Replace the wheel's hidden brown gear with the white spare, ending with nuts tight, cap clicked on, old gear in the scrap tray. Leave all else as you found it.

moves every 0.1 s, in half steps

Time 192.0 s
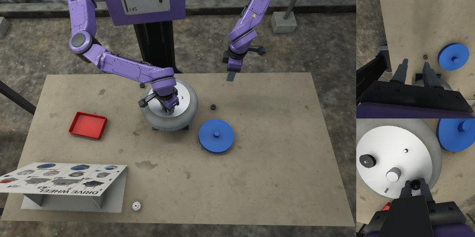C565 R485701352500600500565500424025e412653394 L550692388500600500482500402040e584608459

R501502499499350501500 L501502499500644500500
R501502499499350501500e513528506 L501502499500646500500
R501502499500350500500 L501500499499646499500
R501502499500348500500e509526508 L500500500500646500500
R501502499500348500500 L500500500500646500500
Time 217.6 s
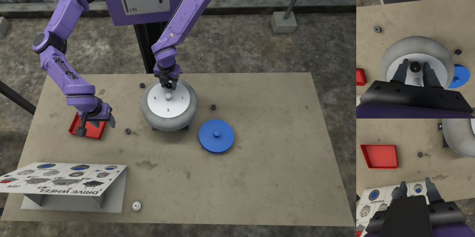C565 R426691333500600500600500498050e376655398 L485701381500600500596500472040e534594426

L500500500500644500500
L501500499500644500500e560550478
L500500500499644501500
L500500500499644501500
L500500500500644500500e547554483
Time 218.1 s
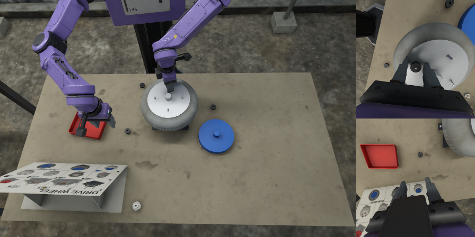C565 R426691333500600500600500498050e376655398 L485701381499600500518500402040e546604421

L500500500499644499500
L500500500499644499500
L501500499499644501500e536554490
L500500500500646500500
L501500501500646500500e532556491
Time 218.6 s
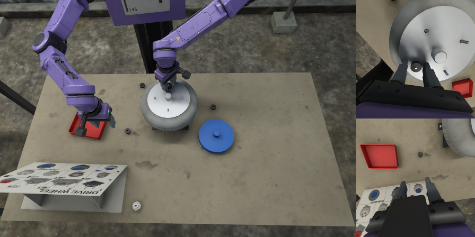C565 R426691333500600500600500498050e376655398 L485701381500600500433500426040e554614419

L500500500500646500500
L500500500500644500500
L500500500499628501460e518546495
L500500500499554501500
L501500501500466500500
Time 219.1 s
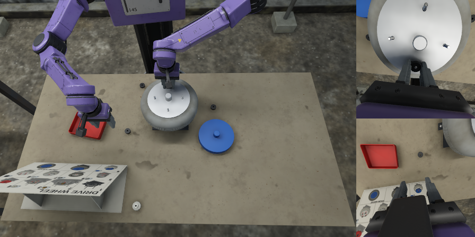C565 R426691333500600500600500498050e376655398 L485701381500600500400500506026e558623417

L501500501500394500500e488466505
L501500501500362500500
L501500501500352500500e479452508
L501500501500350500500
L501500501500348500500e469448510
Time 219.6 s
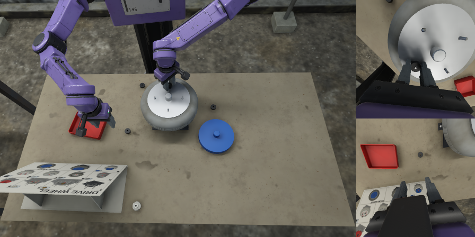C565 R426691333500600500600500498050e376655398 L485701381500600500436500423026e554615419

L501500501500348500500
L501500501500348500500e464448513
L501500501500348500500
L503500503501348499500
L503500503501348499500e449446518
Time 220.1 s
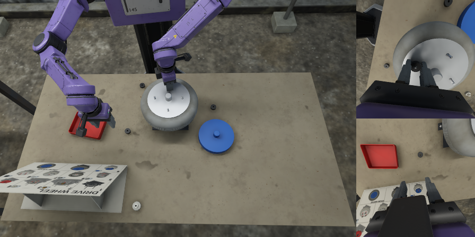C565 R426691333500600500600500498050e376655398 L485701381500600500535500406026e546604421

L503502503501350499500
L503502503503350500500
L503502503501350501500e437452522
L503502503500350500500
L503502503500350500500e432460525
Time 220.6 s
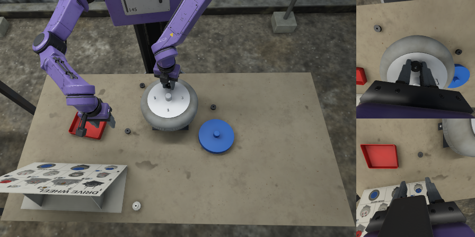C565 R426691333500600500600500498050e376655398 L485701381500600500596500473026e534594426

L503502503500350500500
L502502504501348501500
L502502504501348501500
L500502503500348500500e425478527
L500502503501350499500
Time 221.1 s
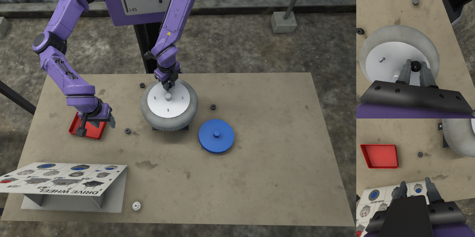C565 R426691333500600500600500498050e376655398 L485701381499600500564501577026e520587431

L500502503501350499500
L500502503501358499500e436492523
L501502501501396499500
hold
L501502501500476500500
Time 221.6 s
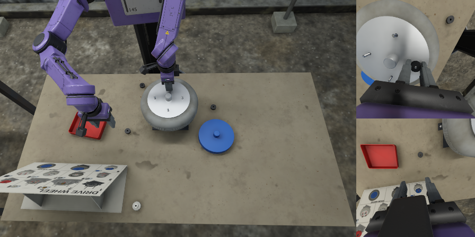C565 R426691333500600500600500498050e376655398 L485701381500600500495500600026e509586435

hold
hold
hold
L501502501500546500515
L500502503500590500500
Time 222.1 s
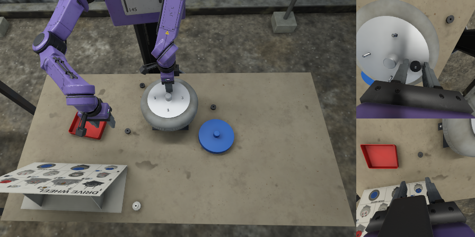C565 R426691333500600500600500498050e376655398 L485701381500600500495500600038e509586435

L500500500500626500500e562508475
L500500500500636500500
L500500500500640500500
L500500500500640500500e572522474
L500500500500642500500
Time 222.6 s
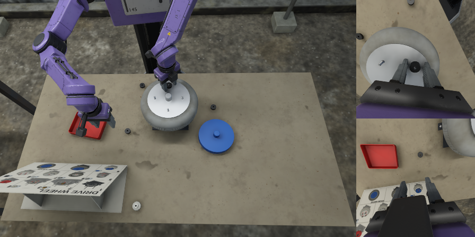C565 R426691333500600500600500498050e376655398 L485701382500600500583500556041e522588430

L501500499500640500500
L501500499500640500500e569534474
L500498500500640500500
L500500500500642500500e568542475
L500500500499642501500
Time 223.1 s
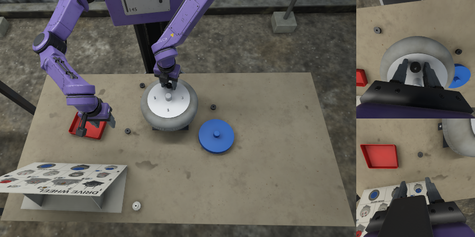C565 R426691333500600500600500498050e376655398 L485701381500600500592500461041e536595425

L501500499499640501500e561550480
L500500500499640501500
L500500500499640499500e551552482
L500500500499642499500
L500500500499642499500
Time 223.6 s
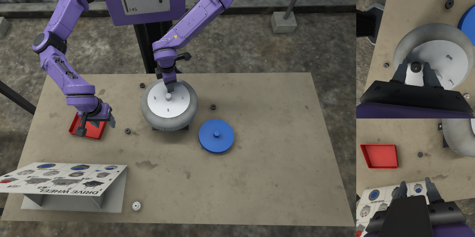C565 R426691333500600500600500498050e376655398 L485701381500600500528500404041e547605421

L500500500500640500500e539552487
L500500500500640500500
L500500500500640500500
L501500499500642500500e529552491
L500500500500642500500
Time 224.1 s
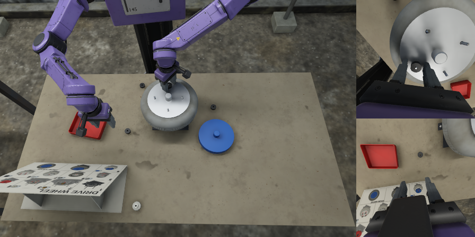C565 R426691333500600500600500498050e376655398 L485701381500600500435500424041e554615419

L500500500500642500500
L500500500499640501500e524550495
L500500500499640501500
L500500500500626500460
L500500500500552500500e507520498
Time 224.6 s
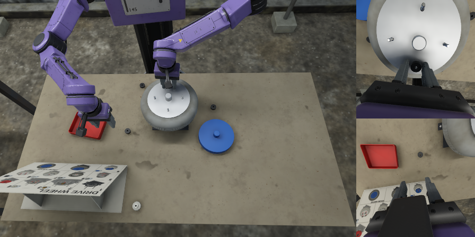C565 R426691333500600500600500498050e376655398 L485701381500600500402500518025e558625417

L499502501500464500500
L501502501500394500500
L501502501500362500500e485456505
L501502501500352500500
L501502501500350500500e481456507
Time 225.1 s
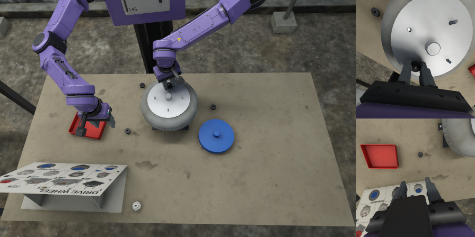C565 R426691333500600500600500498050e376655398 L485701381500600500409500458024e556620418

L501502501500350500500
L501502501500350500500
L501502501500350500500e467448510
L501502501500350500500
L501502501500350500500
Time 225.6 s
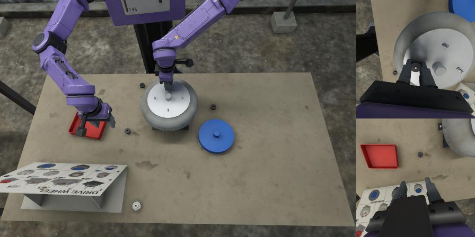C565 R426691333500600500600500498050e376655398 L485701381500600499501499400024e550609420

L503502503503350500500e456446516
L503502503501350501500
L503502503503350500500e449450518
L503502503503350500500
L503502503503350500500e439454520
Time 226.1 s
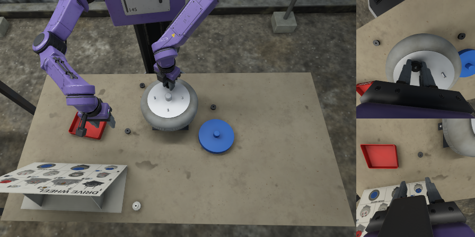C565 R426691333500600500600500498050e376655398 L485701381499600500587500451024e540598424

L503502503501350499500
L503502503501350499500e433460523
L503502503501350499500
L502502504501350499500
L500502503500350500500
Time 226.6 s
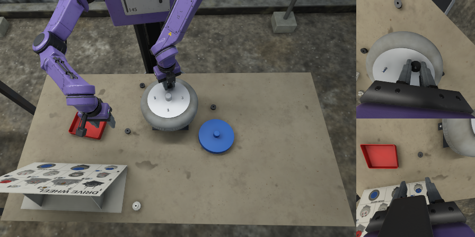C565 R426691333500600500600500498050e376655398 L485701381500600500591500541024e527590428

L500502503500350500500e425476527
L500502503500350500500
L500502503500350500500
L500502503500350500500
L501502501500358500500
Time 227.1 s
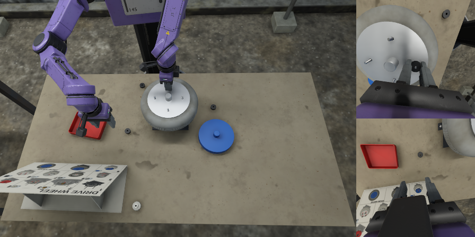C565 R426691333500600500600500498050e376655398 L485700381499600500510500600024e512586434

L501502501501396499500
hold
hold
L501502501500494500500
hold
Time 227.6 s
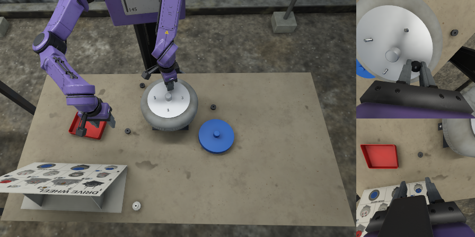C565 R426691333500600500600500498050e376655398 L485700381500600500465500594024e505585437

hold
hold
L501502501500546500516e528502487
L501502501500594500500
L500502500500632500500
L500500500500646500500
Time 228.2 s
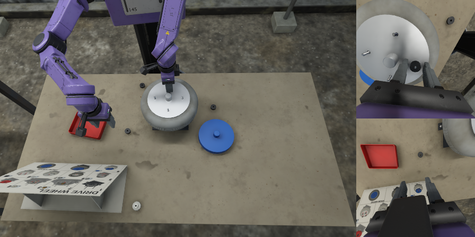C565 R426691333500600500600500498050e376655398 L485701381500600500502500600040e511586434

L500500500500648500500e574514472
L499500501500648500500
L500500500500648500500
L501500499499648499500e576528472
L501500499500648500500
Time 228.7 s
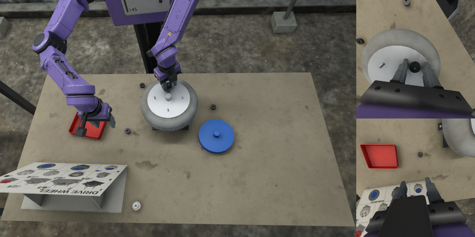C565 R426691333500600500600500498050e376655398 L485701381500600500587500548040e525589429

L500500500500648500500
L500500500500648500500
L500500500499650501500e568546475
L500500500499650501500
L500500500500648500500e564554477
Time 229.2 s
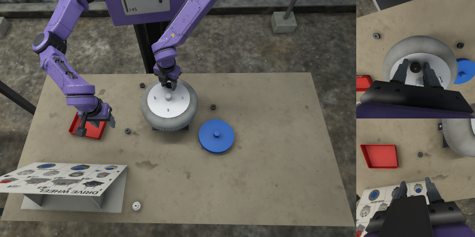C565 R426691333500600500600500498050e376655398 L485701381500600500586500448040e540598424

L500500500500648500500
L500500500499648499500
L500500500500648500500e546556485
L500500500500648500500
L500500500500648500500
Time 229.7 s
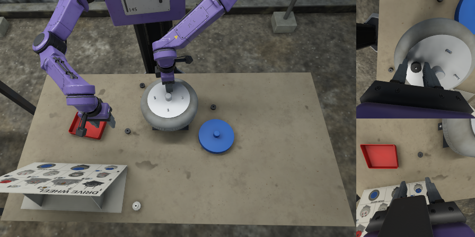C565 R426691333500600500600500498050e376655398 L485701381500600500509500400040e550609420

L501500499499650501500e535554488
L500500500499650501500
L500500500499650501500e532558491
L500500500499648499500
L500500500499648499500
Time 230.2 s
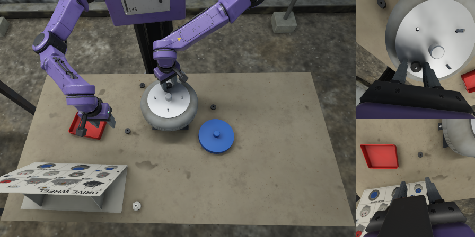C565 R426691333500600500600500498050e376655398 L485701381500600500413500451040e556619418

L500500500500648500500e521552495
L500500500500634500460
L500502500500556500500
L500500500500468500500e499490501
L501500501500394500500
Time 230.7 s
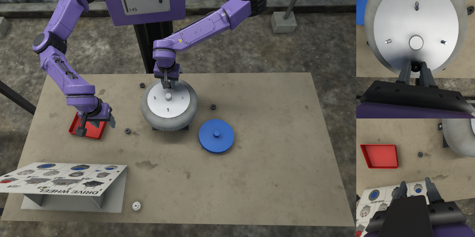C565 R426691333500600500600500498050e376655398 L485701381500600500401500513026e558625417

L501500501500362500500e485458505
L501502501500352500500
L503502500500350500500
L503502500500350500500e474448508
L503502500500350500500
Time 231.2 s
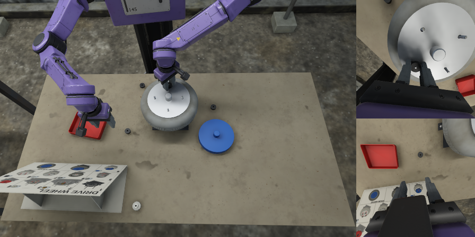C565 R426691333500600500600500498050e376655398 L485701381500600500427500432026e554616418

L503502500500350500500e469450510
L503502500500350500500
L503502503500350500500e461448513
L503502503500350500500
L503502503501350499500e453448517
